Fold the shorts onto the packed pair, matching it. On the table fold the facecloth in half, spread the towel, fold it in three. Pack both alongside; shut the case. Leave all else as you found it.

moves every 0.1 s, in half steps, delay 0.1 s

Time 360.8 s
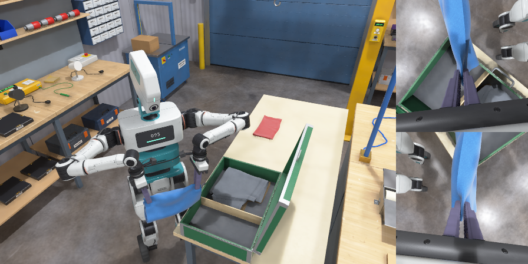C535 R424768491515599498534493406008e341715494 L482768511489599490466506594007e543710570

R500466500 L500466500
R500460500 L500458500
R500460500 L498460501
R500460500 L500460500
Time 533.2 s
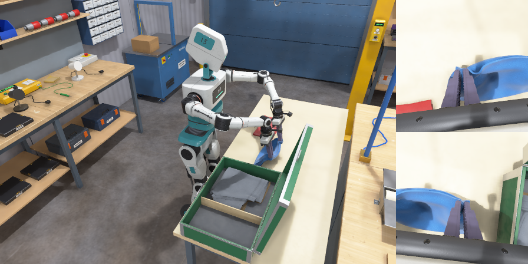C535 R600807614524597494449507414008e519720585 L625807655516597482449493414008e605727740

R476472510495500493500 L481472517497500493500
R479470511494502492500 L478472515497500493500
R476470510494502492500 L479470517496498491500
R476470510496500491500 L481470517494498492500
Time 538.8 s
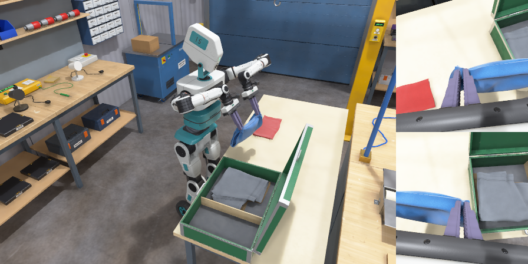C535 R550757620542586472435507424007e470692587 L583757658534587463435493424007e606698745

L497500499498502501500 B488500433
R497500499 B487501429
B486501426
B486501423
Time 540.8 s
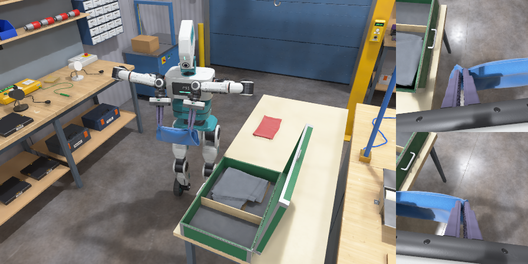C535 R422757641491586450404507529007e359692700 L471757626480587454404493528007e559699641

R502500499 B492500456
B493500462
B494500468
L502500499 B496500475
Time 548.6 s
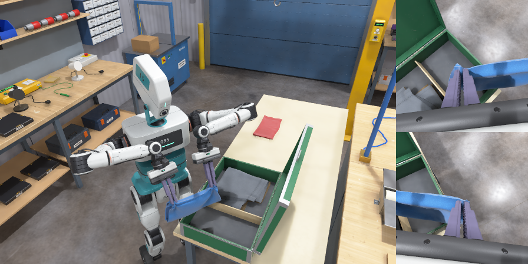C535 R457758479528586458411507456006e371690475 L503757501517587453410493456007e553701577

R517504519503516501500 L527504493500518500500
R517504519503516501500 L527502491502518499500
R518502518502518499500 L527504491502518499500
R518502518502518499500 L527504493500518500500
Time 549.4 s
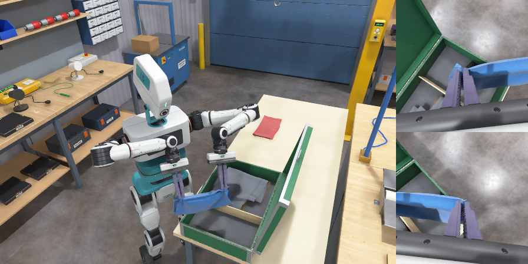C535 R465759487516587454402508481006e392686479 L515759497504588452402494481007e558709588

R522504521503518501500 L524502490500518500500
R524502521503518501500 L523502488500518500500
R522502521502518499500 L523504488502518499500
R522504521502518499500 L523504488502518499500
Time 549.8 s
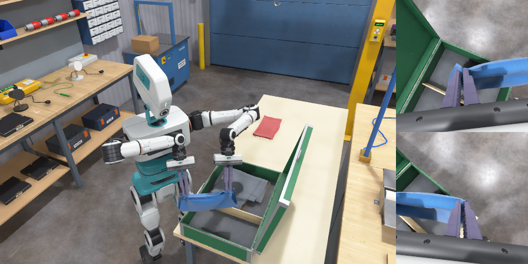C535 R470760492510588454401508494006e402685482 L520760495497588453400494494007e560712591

R523504523502516499500 L521502489500518500500
R523504523500516500500 L524504490500518500500
R522502521500518500500 L524504490502518499500
R522504521502518499500 L521504489502518499500
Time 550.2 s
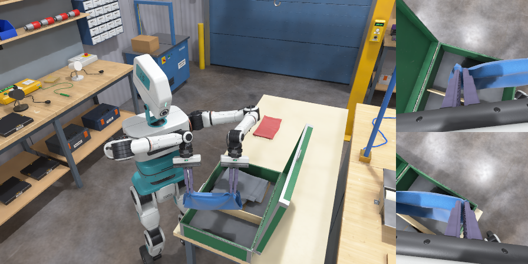C535 R475761497504589454401508507006e411685487 L525761493491589455400494507007e560714591

R524504521502518499500 L520504490500518500500
R525504520503518501500 L518504491500518500500
R527504519503518501500 L520502492502518499500
R527504519502516499500 L518504491502518499500e498498490
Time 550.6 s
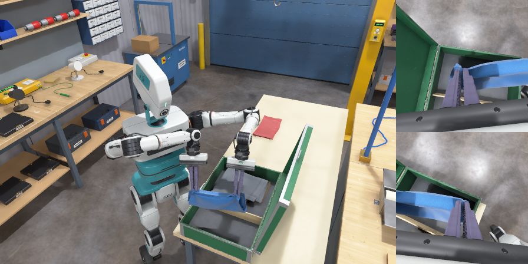C535 R480762501498589455402508520006e420686492 L530762490485589457402494520007e560715590

R527504519502516499500 L518504491502518499500
R528504521502518499500 L518502492502518499500
R527502519502518499500 L518504492502518499500
R518502512500512500500 L516504491500518500500
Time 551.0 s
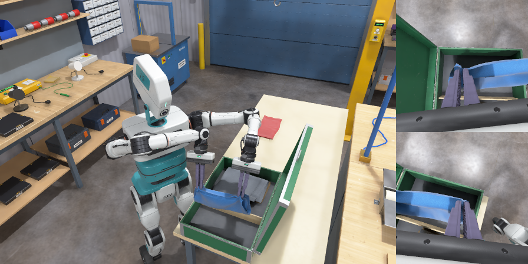C535 R486763505492590457406508533006e428688498 L534762488480590461406493533007e560716588

R506502504500504500500 L510502494500512500500
R500500500 L504500498
hold
hold
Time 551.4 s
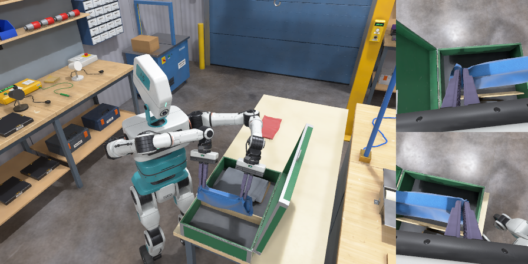C535 R489763507490590458408507538006e431689500 L536763487476590463409493541007e559716585

hold
hold
L502498499
hold
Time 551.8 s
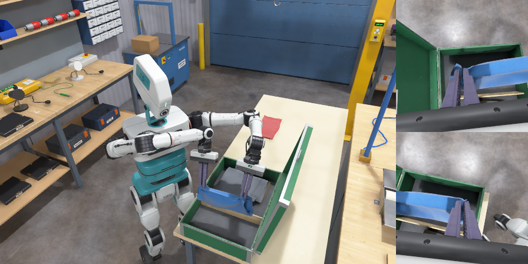C535 R489763507490590458408508538006e431689500 L536763487477590463409493541007e559716586

L502500499
hold
hold
hold
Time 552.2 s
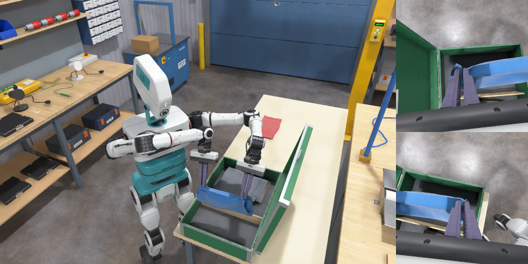C535 R489763507490590458408508538006e430689500 L536763487477590463409493541007e559716586

hold
hold
Re503514492
Re504526483
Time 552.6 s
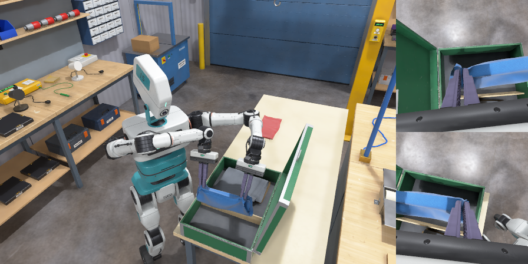C535 R489763507490590458408508538006e430689500 L536763487477590463409493541007e559716586

R501504502502502499500e506530482 L501504497501502497500
R504516505507506497500 L503514497507504495500
R509526507511508495500 L505524496512506493500
R511528506514508497500 L505528496515508494500
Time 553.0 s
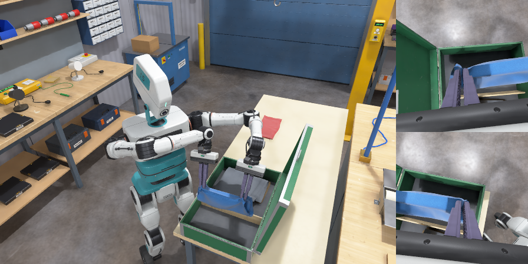C535 R489764507491591460408508539006e431694496 L537764487478591465409494541007e559716584

R512528508516508496500 L505528496513508495500
R512528508515508494500 L505528496512508493500
R510528509511506495500 L505528496510506494500
R505528507507504497500 L504528498507504495500
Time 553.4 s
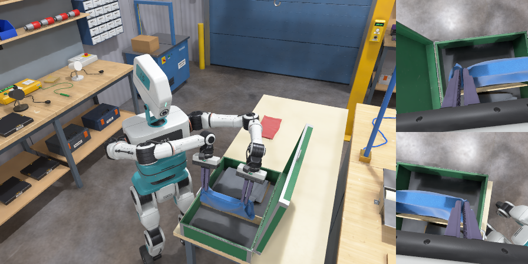C535 R492770509492595470411507545006e431699494 L538770486480595476411493545007e557716576

R503528507 L504528505503502497500
R502528506502500499500 L503528507
R502528506502500499500 L502528506502500499500
R502528506504500498500 L503528503
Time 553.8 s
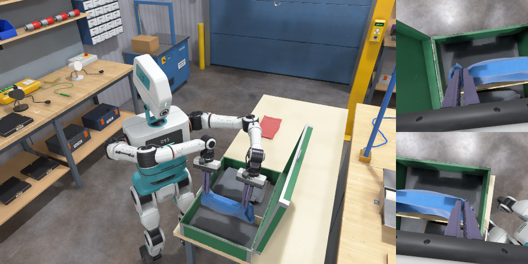C535 R493777510493596473412507547006e432702493 L538777486482596480412493546007e556718575

R502528506 L503528503501502497500
R502528506502500499500 L503528507503502497500
R503528507502500499500 L503526507
R504524509e508524499 L506524508
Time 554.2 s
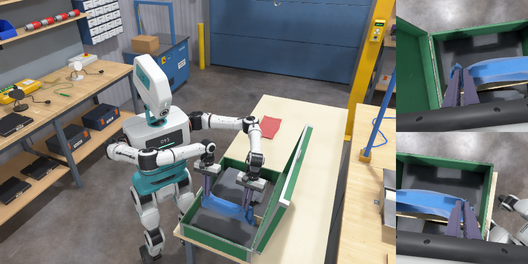C535 R494783511494597475412507547006e433705492 L539783488483597482412494546007e557720575

R505522511e509526501 L507524512
R505522513 L507524512
R505522513 L507522512
R505522513 L507520512
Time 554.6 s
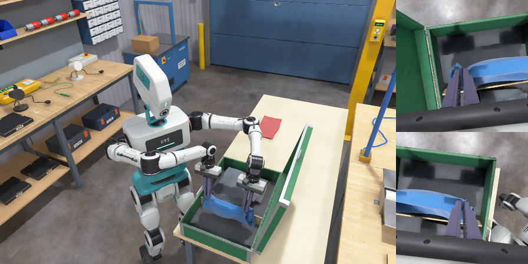C535 R495788514495597475412507547006e435710492 L540788490483597482412494546007e557723577

R505520511 L505518511
L502510506
hold
hold
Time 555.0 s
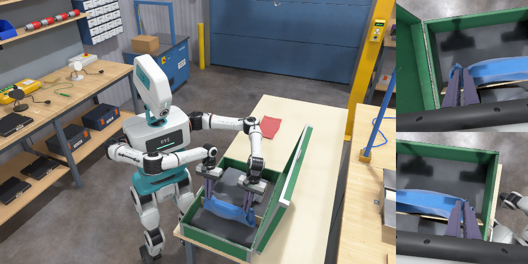C535 R496792516494597475412507547006e437712494 L541792492483597482412494546007e558724579

hold
hold
hold
hold
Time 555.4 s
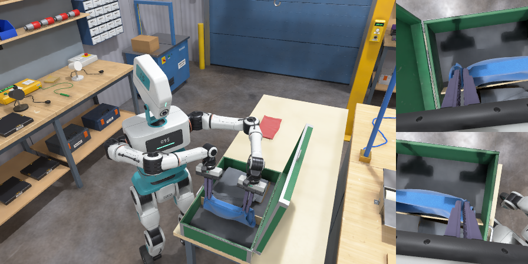C535 R496792516495597475412507547006e437712494 L541792492483597482412494546007e558724579

hold
hold
hold
hold
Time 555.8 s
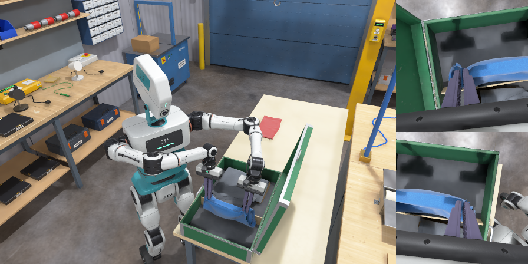C535 R496792516495597475412507547006e437712494 L541792492483597482412494546007e558724579

hold
hold
R497504493 L497504493
R493510488 L494508485e495498483
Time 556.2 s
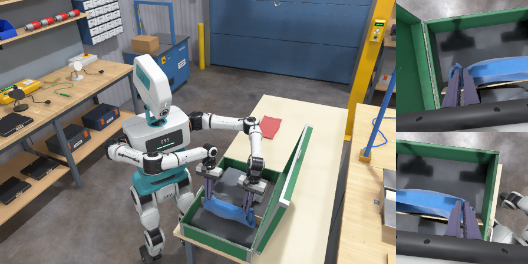C535 R496792516495597475412507547006e437712494 L541792492483597482412494546007e558724579

R491512484 L492512482e494498485
R491512482 L491512484e494504481
R491512484 L491514484501500502500e494506485
R491516484502500499500 L493516483
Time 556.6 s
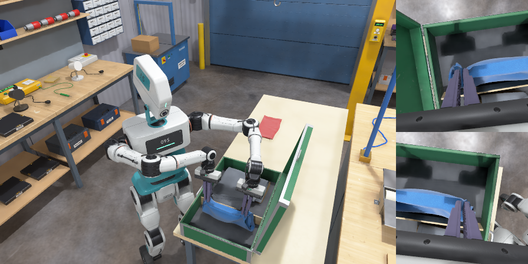C535 R494794512495597475412507547006e435713492 L539794488483597482412493546007e557725575

R491520484 L493518483500502500500
R491518484 L491518484
R491518484 L492520486
R491518484502500499500 L491520484501500497500
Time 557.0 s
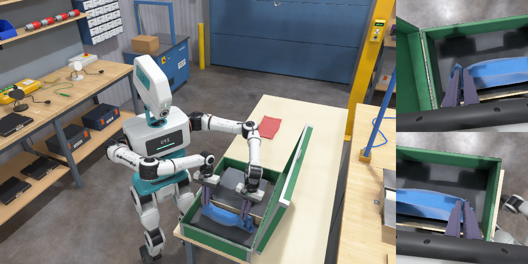C535 R492799508495597476412507546006e432715489 L537799485483597482412493547007e555726571

R491518484 L493518483
R489518485 L491518482
R491520484502500499500 L494518485502502499500
R492520486504500498500 L492518486
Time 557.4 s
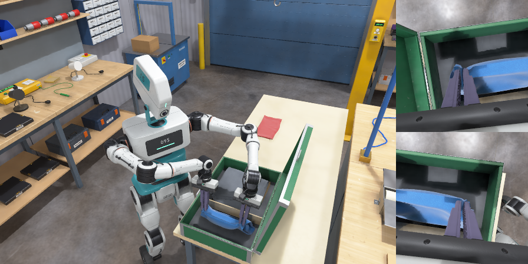C535 R490803505496597477412507546006e430717486 L535803481483597483412493546007e554728567

R492518486504502498500 L492518486504502498500
R492518486504502498500 L492520486
R492520486504500498500 L494520485503500497500
R492520486 L494518485503500497500
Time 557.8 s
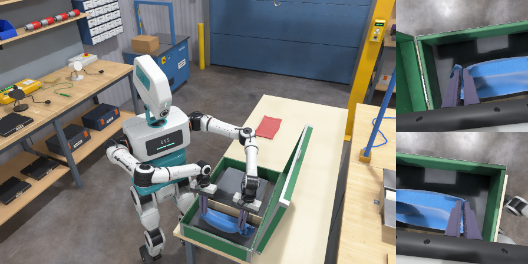C535 R489807502497598480412507547006e427719483 L534807478484598486412492547007e551730562

R492518486504500498500 L491518484
R492518486504500498500 L492518486503502497500
R491518484504500498500 L494518485
R492518486504500498500 L494518485504502498500
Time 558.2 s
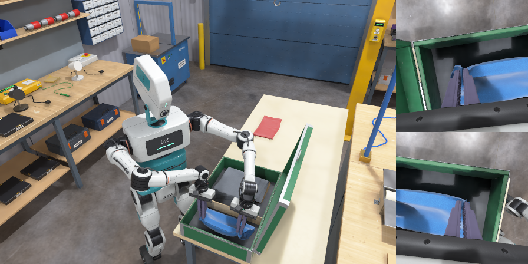C535 R487811499498598482412507546006e424722480 L532811475486598488412493547007e547731557

R493520488504500498500 L495520487504500498500
R494520490506500498500 L493520488503500497500
R493518488506500498500 L495520489505502496500
R493518488506500498500 L495518489506502498500
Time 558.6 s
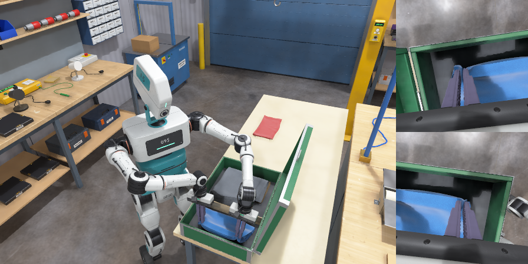C535 R486815496500599485412507546006e420724478 L531815472487599491412493546007e543734552

R494520490506500498500 L493518488506502498500
R495520489506500498500 L495520489505500496500
R494518490506500498500 L495520489505500496500
R494518490 L495518489503502497500
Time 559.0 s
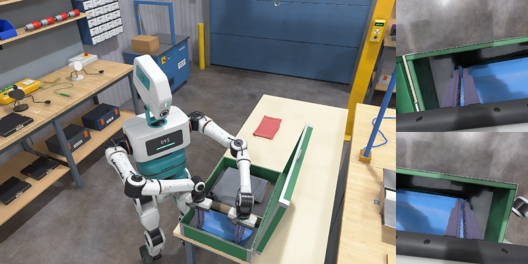C535 R484820493502599489412507546006e417727476 L530820469489599496412493546007e538736546

R494518492504500498500 L494516492503502497500
R497516493506500498500 L498516494503500497500
R498516494506500498500 L498516494504500498500
R497514497504500498500 L498516494504502498500
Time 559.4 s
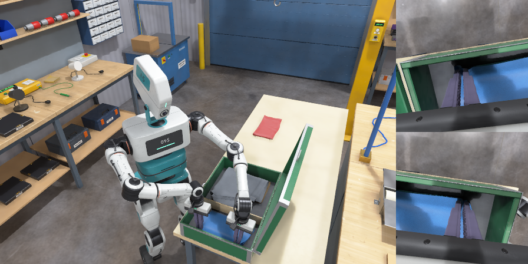C535 R483823491504600493412507546006e414730474 L528823468491600498412493546007e533738542

R497510499
hold
hold
hold
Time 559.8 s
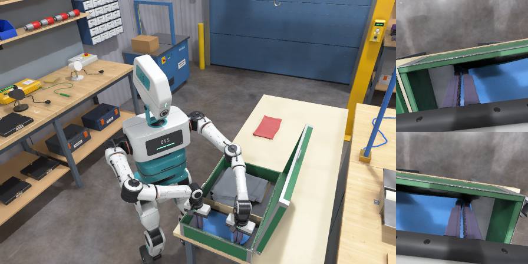C535 R483825491504600494412507546006e413731474 L528825467492600500412493547007e529740540

R499506498503500501500 L499510498503500497500
R498512496504500500510 L501516497505500496509
R495510498504500500500 L505512496
R492504501503500501518 L507508495502500499517
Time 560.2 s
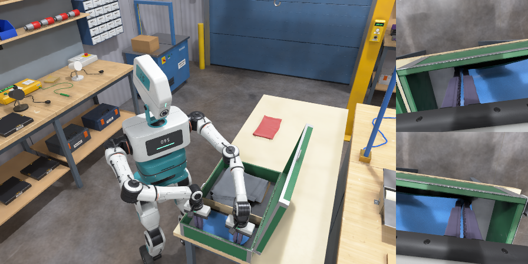C535 R483826491505600496412506546009e413732474 L528826467493600502412493546007e527740538

R491502504 L507508497
R493500503500500500508 L509504496500500500508
R493500503 L511502495
R493500503500500500508 L508502494500500500508
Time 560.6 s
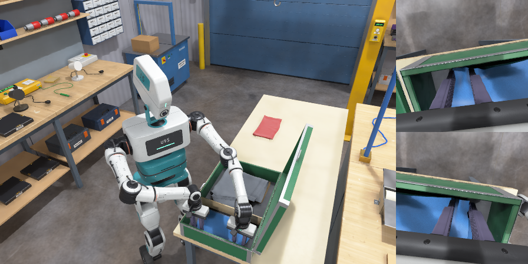C535 R481827492504600496412505546032e411733473 L530827466493600502412493546032e524742537

R493500503 L508502494
R493498505500500500508 L508500494499500498508
R492498506 L508500494
R493498503 L509500496
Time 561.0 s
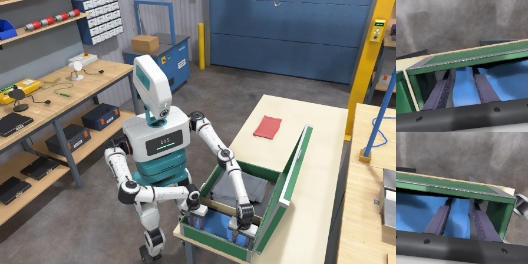C535 R479826493504600496412505546048e410732473 L532827465493600502412493546048e520742535

R494498502 L506498498
R496492502 L504492498
R501472502 L504472498
R504454505500500500497 L502454504500500500497
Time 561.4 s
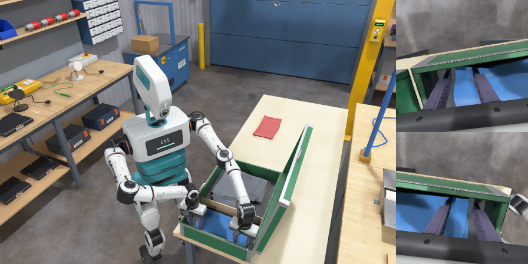C535 R478825493504600496412505546048e409732472 L533825465494600502412493546048e519742534

R507444512 L503442512
R511440517 L508440518
R512440519501500497500e506460504 L509438522
R512440519e506464504 L507438523503500501500
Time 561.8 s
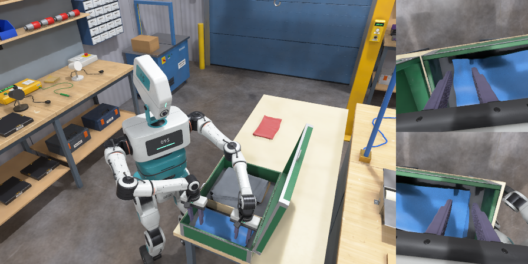C535 R480812496505600496412506546045e409726472 L534813467494600502412494546045e529735539

R512440519e507466506 L507438521
R513440521502500499500e507472506 L508442520
R514444523e510472509 L513446525502502499500
R515448526500500500500e515474511 L513446527
